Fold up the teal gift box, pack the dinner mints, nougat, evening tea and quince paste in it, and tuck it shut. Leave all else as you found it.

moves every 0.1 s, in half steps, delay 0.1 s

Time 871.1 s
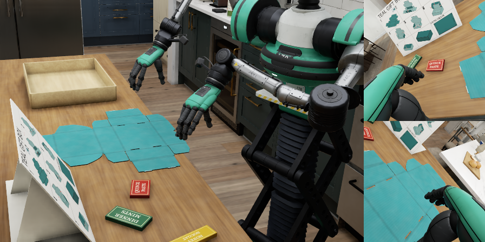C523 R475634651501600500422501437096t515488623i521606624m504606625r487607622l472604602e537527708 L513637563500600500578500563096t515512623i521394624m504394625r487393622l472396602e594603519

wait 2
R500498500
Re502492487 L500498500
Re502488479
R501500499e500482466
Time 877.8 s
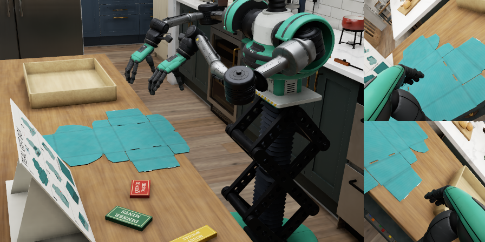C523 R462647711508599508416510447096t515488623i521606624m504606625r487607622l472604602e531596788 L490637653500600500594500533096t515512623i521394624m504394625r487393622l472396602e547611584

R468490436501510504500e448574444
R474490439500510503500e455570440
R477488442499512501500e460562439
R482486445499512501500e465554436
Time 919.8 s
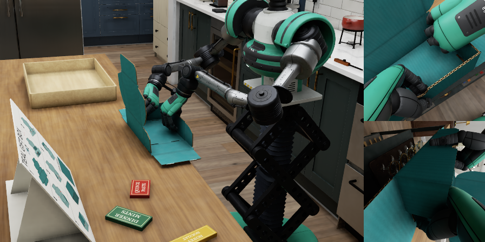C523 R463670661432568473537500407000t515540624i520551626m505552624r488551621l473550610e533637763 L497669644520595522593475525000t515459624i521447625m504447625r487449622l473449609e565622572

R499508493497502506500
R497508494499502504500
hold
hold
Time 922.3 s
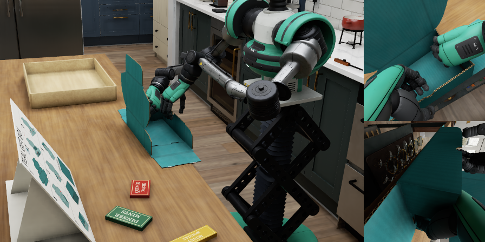C523 R463671659428564473535501406000t515540624i521552626m504552625r488551621l473550610e535639762 L498654644513597520594481530030t515475624i521431625m504431625r488430621l472428609e563617571

L501470496499506504500
L509486486499512504500
L517496472499522507500
L527498459498534510500
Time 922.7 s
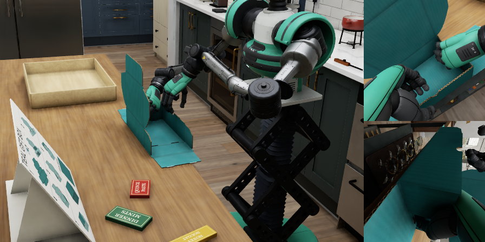C523 R463671659428564473535501406000t515540624i521552626m504552625r488551621l473550610e535639762 L500650641511598518597486521030t515475624i521431625m504431625r488430621l472428609e567615567

L533496451497542511500e576474440
L536498448497544511500e584468443
L537498447498546513500
L537498447498546513500
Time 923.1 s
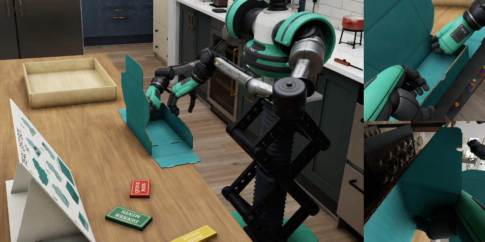C523 R463671659428564473535501406000t515540624i521552626m504552625r488551621l473550609e535639763 L507650630506599513599495489030t515475624i521431625m504431625r488430621l472428609e584609556

L537498447497546511500
L536498445497546511500
Rt503531484i498477489l503497498 L536498445497544511500
L537496447497544511500
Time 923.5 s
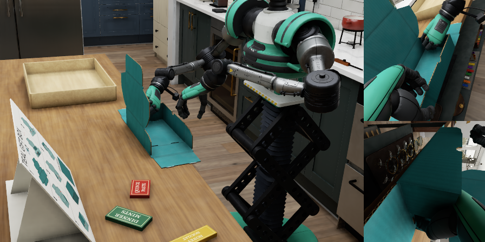C523 R463671659428564473535501406000t515540624i521552626m504552625r488551621l473550609e535639762 L516649618501600509590503456030t515475624i521431625m504431625r488430621l472428609e603600550

L536498448498546513500
L536502448498546513500
Rr500499499l502498499 L536512459498540510500
L538530479500532508500
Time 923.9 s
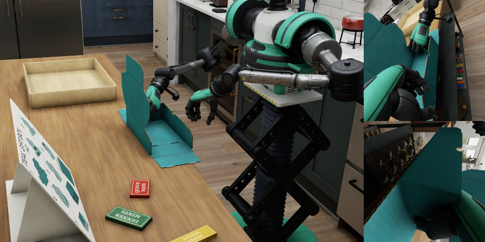C523 R463671659428564473535501406000t516540624i521552626m504552625r488551621l473550609e534639762 L524650608494599508570510430030t515475624i521431625m504431625r488430621l472428609e617592549

L534540498503524506500
L525538509504516504500
L514528509501508501500
L506514506500504500500
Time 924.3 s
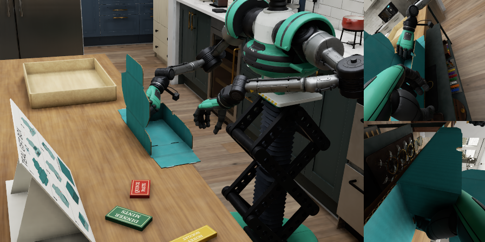C523 R463671659428564473535501406000t516540624i521552626m504552625r488551621l473550609e535639762 L530657609491599511560514422030t515475624i521431625m504431625r488430621l472428609e620592550

hold
Rr500499500l501498499
L499500499
hold
L499506499
L499516499501500501500
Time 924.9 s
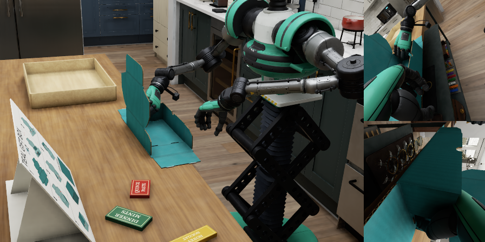C523 R463671659428564473535500406000t516540624i521552626m504552625r487551621l473550609e535639762 L530658609491599511560514421030t515475624i521431625m504431625r488430621l472428609e620592550

L494530497503502503500
L487542493504504501500
L476544493504504501500
L462534490
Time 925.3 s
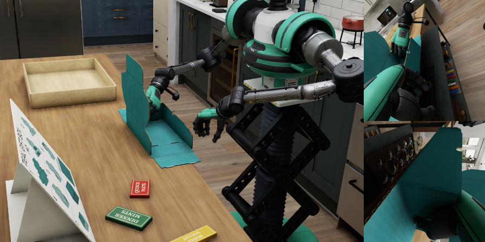C523 R463671659428564473535501406000t516540624i521552626m504552625r487551621l473550609e535639762 L527666608490599514558517420030t515475624i521431625m504431625r488430621l472428609e617596550

L452520485500502500500
L445508481
L441500482
Rt502531484i498476488r501497499l500499499 L438494488e455518502
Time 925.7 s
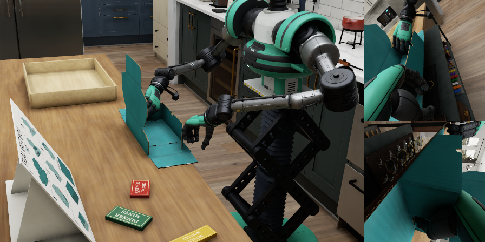C523 R463671659428564474535500406000t516540624i521553626m504552625r488551621l473549609e535639762 L516669604491598514557517420030t515475624i521431625m504431625r488430621l473428609e608603550

L439490498
L442486509
L446486522
L450486532
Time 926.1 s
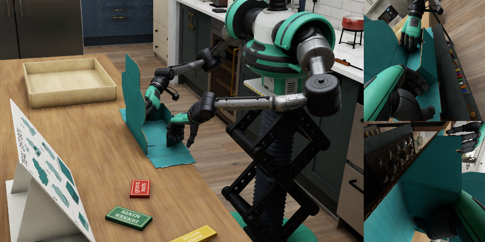C523 R463671659428564474535501406000t516540624i521552626m504552625r488550621l473549608e534639762 L505666605490599514557517420029t515475624i521431625m504432625r488430621l472428609e600606551

L460490542
L474494551
L488496556
L502498557
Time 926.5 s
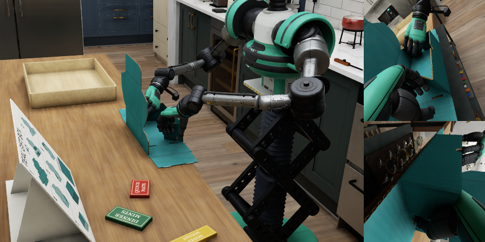C523 R463671659428564473535500406000t515540624i521552626m504552625r488550621l473550608e534639762 L497664616491599514557517420029t515475624i521432625m504431625r488430621l472428609e589609554

L514500548i500498501e493498501
L514500534e499494499
L511500520501502501500
hold
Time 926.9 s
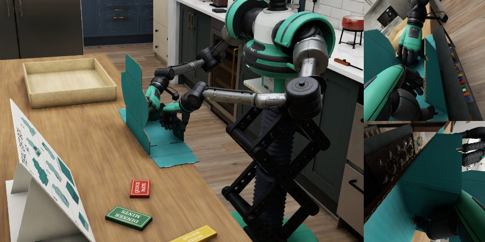C523 R463671659428564473535500406000t515540624i521552626m504552625r488551621l472550608e534639762 L500664624490598514557518419030t515475624i521430626m504431625r488430621l472428609e588609554

L501500501500500500500
hold
L494492491
L488478476500498500500
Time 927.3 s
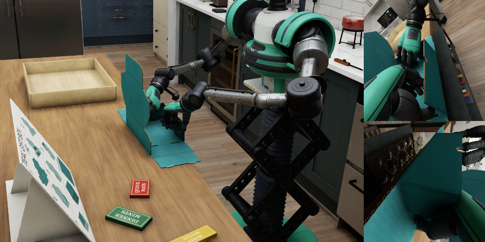C523 R463671659428564473535500406000t515540624i521552626m504552625r488551621l472550608e534639762 L500664624490598514557518420030t515475624i521430626m504431625r488430621l472428609e588609554

L485458462499494499500i499500500
L486442455497488497500
L492438449497484497500t500498500i500503500r500503500l500503500
L498444443499482499500t501491498i500506498m500502499
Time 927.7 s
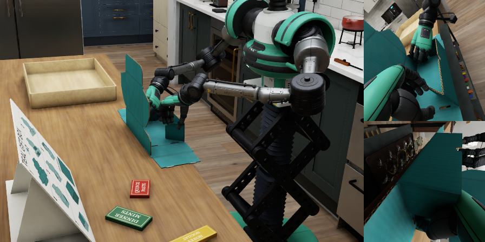C523 R463671659428564473535500406000t515540624i521552626m504552625r488551621l472550608e534639762 L498653614490599512563516424029t515475624i520431626m504431625r488431621l472429609e591604552

L506462435503482503500t501483496i500510498m500505499
L518484424507482507500t500499500i500501500m501500500
L522500422507482507500t500498500i500502500m500501500
Rm500498499r500496498l502499500 L518504432507486507500t499509502i501496501m500500501
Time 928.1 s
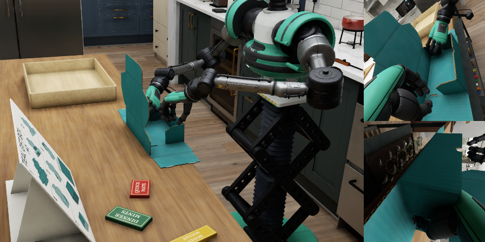C523 R463671659428564473535500406000t515540624i521552626m504552625r488551621l472550608e534639762 L501648599484598514572521434017t515467623i520436625m504433625r488433621l472431609e604599550

L509502455504490504500
L503502480501496501500
Li500499500
hold
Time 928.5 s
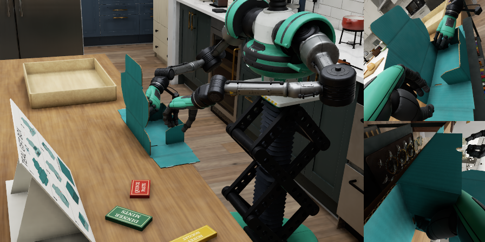C523 R463671659428564473535500406000t515540624i521552626m504552625r488550621l473550609e534639762 L502648593481597515574524438024t515473624i521434625m504434625r488433621l472431609e608597549

hold
hold
Ri498475487l500499500
L499500501
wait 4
Le501510501
Le501522504
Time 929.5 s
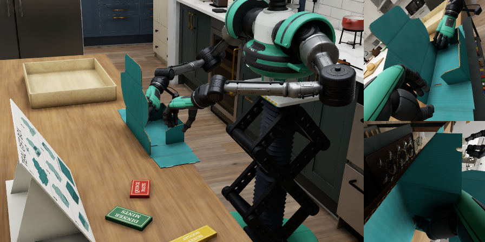C523 R463671659428564473535500406000t515540624i521552626m504552625r488550621l473550609e534639762 L502648593481597515574524438024t515473624i521434625m504434625r488433621l472431609e608597549

L499500501e503526506
Le503526506
Le504532507
Le504538510
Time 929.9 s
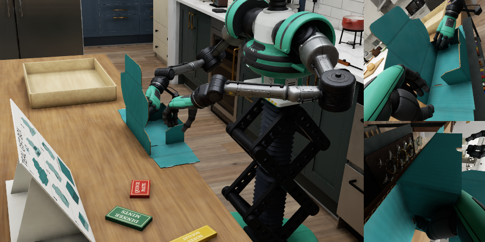C523 R463671659428564473535500406000t515540624i521552626m504552625r488550621l473550609e535639762 L502648593481597515574524438024t515473624i521434625m504434625r488433621l472431609e609602550

Le503536511
Rt502530485r501496498 Le501538513
Le500544517
L494502497501500501500e498546518
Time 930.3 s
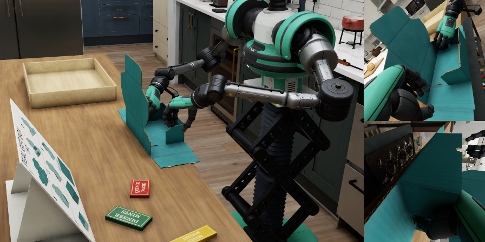C523 R463671659428564473535500406000t515540624i521552626m504552625r488550621l473550609e535639762 L502648593481597516574524438024t515473624i521434625m504434625r488433621l472431609e609610553

L487506484503498506500e500532514
L475516469506494511500
L459522450510492518500
L447532440511492523500
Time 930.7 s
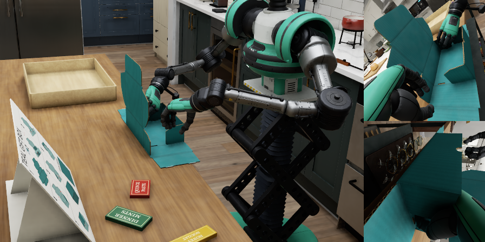C523 R463671659428564473535500406000t515540624i521552626m504552625r488550621l473550609e534639762 L498650588475595518574531441024t515473624i521434625m504434625r488433621l472431609e609620557

L441544449511494526500
L439554470510496527500
L443560497504498524500
L452558519498500521500
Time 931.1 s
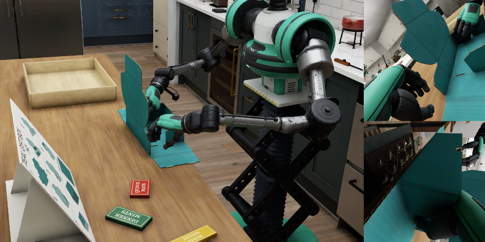C523 R463671659428564473535500406000t515540624i521552626m504552625r488550621l473550609e535639762 L485660579457587525569549447024t515473624i521434625m504434625r488433621l472431609e602632565

L469546539493496518500
L488532548487490515500
L511520548480486514500
L528510546476486512500
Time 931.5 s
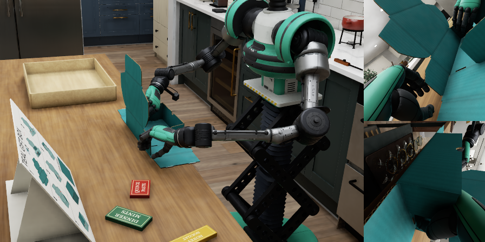C523 R463671659428564473535500406000t515540624i521552626m504552625r488550621l473550609e535639762 L479668586447582519565554446024t515473624i521434625m504434625r488433621l472431609e602638570

L538504547472490508500
L539498548467496504500
L531496548466500500500
L519496548466502494500
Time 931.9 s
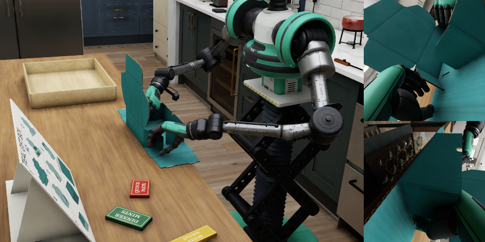C523 R463671659428564473535500406000t515540624i521552626m504552625r488550621l473550609e534639762 L486669595441581498566546441024t515473624i521434625m504434625r488433621l472431609e612635568

L507500550466504491500
L495502552466504491500
L482502556470504493500
Rm500499500 L473502555476502496500
